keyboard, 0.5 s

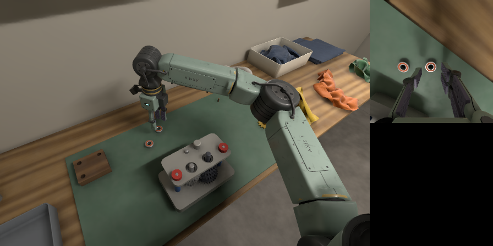R -101 514 463, 0 100 0, 38 0 93, 44. Base. Camera 1421, 1 75 66, 100 -1 0

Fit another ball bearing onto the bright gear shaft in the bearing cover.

> d1 f28 s1 x8
